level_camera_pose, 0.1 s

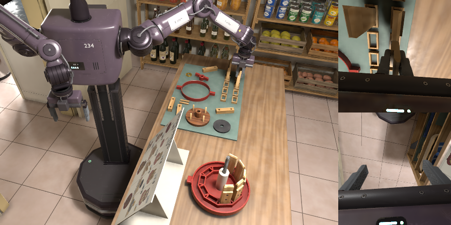R -363 759 748, 0 100 0, 100 0 3, 110. L 406 904 1242, 0 100 0, 96 0 -27, 15. Base. Camera 1856, 1 70 72, 100 -2 0
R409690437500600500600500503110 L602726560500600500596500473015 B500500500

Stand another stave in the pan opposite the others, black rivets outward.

L602723561500600500596500473000
